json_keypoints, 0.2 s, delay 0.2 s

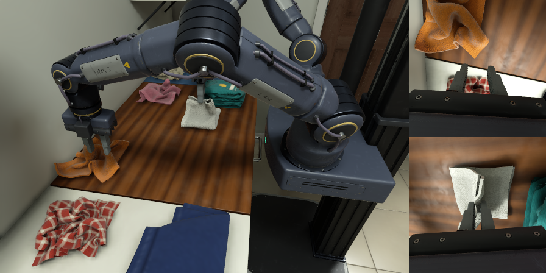R 430 -101 888, 0 25 -97, 0 -97 -25, 9. L 625 281 928, 11 -5 -99, -99 -11 -10, 34. Base. Camera 229 719 1349, 18 -78 -61, -98 -21 -3
{"right": {"points": [430.0, -130.6, 1004.7, 429.7, -86.6, 892.1, 429.8, -114.8, 884.8]}, "left": {"points": [612.0, 287.0, 1046.7, 598.1, 277.5, 924.8, 651.8, 283.7, 930.3]}, "base": [0.0, 0.0, 0.000]}

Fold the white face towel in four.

{"right": {"points": [429.8, -156.5, 978.8, 429.7, -107.9, 868.4, 429.9, -131.4, 860.8]}, "left": {"points": [612.1, 287.1, 1046.5, 598.2, 277.5, 924.7, 651.9, 283.7, 930.1]}, "base": [-0.1, 0.0, 0.000]}
